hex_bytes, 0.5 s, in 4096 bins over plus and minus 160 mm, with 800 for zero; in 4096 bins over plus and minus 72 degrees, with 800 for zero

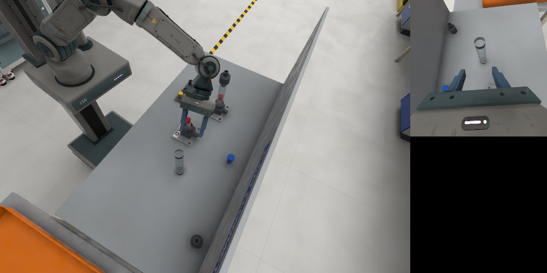R 6 626 402, -18 78 -60, -93 7 37, 62. Camera 1664, 7 85 52, 100 -9 0

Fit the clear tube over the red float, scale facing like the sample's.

8DB7658A769273E93A707
